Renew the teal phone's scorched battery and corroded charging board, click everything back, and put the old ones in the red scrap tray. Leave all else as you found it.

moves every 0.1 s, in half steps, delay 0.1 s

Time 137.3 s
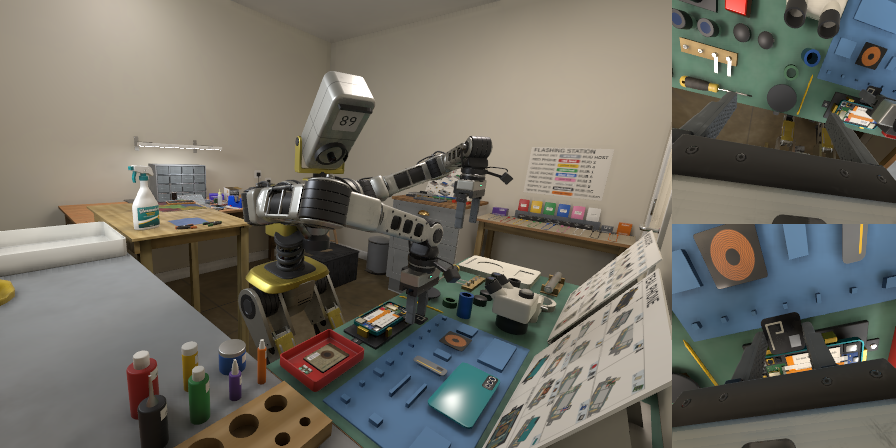C512 R546596432500600500432500427045e492521391 L592545474500600500434500425110e590507544

R464510578
R474518556
R485514530e512500511
hold
hold
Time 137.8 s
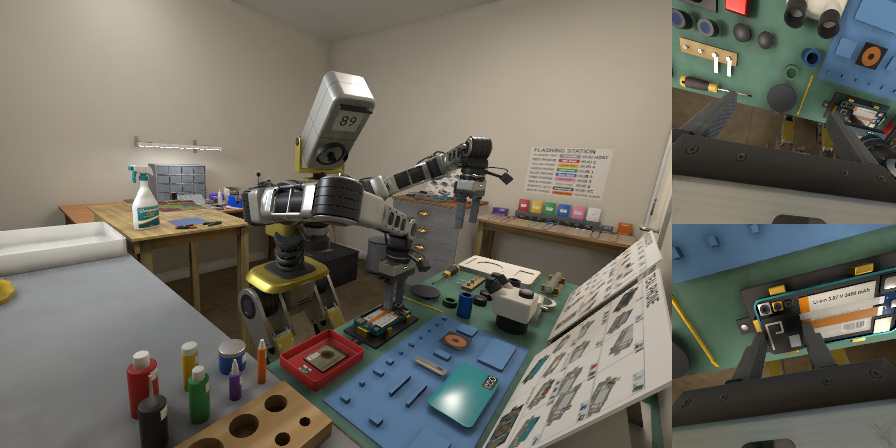C512 R539599448500600500432500427045e496520395 L592545474500600500434500425110e590507544

hold
R502504501
R502508501
R500506500
hold
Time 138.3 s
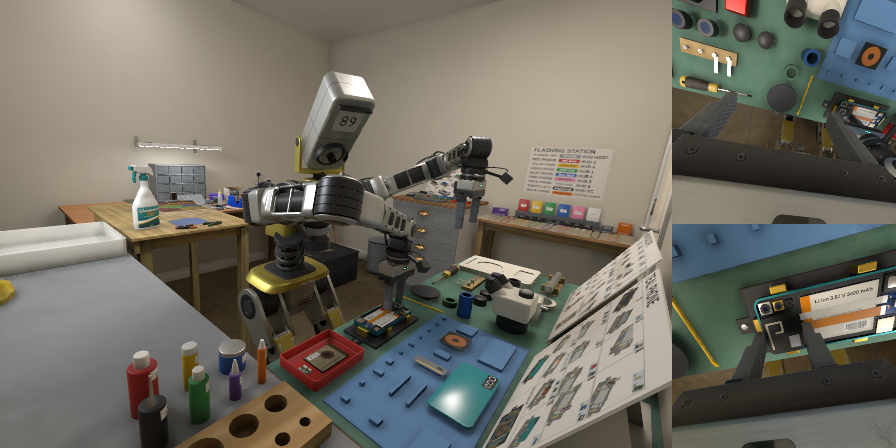C512 R539600448500600500431500427045e497521395 L592545474500600500434500425110e590507544

hold
R500500500500500500506
hold
hold
hold
